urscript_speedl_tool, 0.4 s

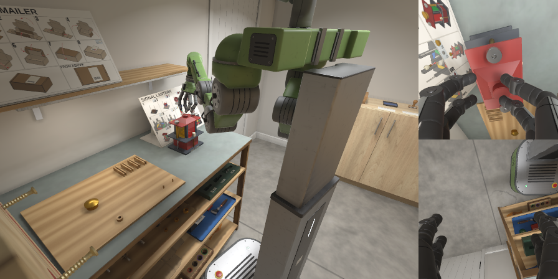R 526 546 1098, 0 100 0, -76 0 -65, 126, tips 18 -74 147, 18 74 147, -18 74 147, -18 -74 147. L -114 420 1122, -17 97 -16, 66 -1 -76, 33, tips 18 24 146, 18 -25 147, -18 -24 147, -18 25 146. Base. Camera 635, 1 48 88, 100 -3 0

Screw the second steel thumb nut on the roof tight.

speedl(in_tool([0.001, 0.000, 0.000, 0.00, 0.00, 0.00]), a=5) # right
rq_move(0) # right
set_thumb([0.000, 0.000, 0.000]) # right
set_index([0.000, 0.000, 0.000]) # right
set_middle([0.000, 0.000, 0.000]) # right
set_ring([0.000, 0.000, 0.000]) # right
speedl(in_tool([0.050, 0.031, 0.003, -0.15, -0.16, -0.58]), a=5) # left
rq_move(187) # left
set_thumb([0.000, 0.000, 0.000]) # left
set_index([0.000, 0.000, 0.000]) # left
set_middle([0.000, 0.000, 0.000]) # left
set_ring([0.000, 0.000, 0.000]) # left
set_base([0.000, 0.000, 0.000])
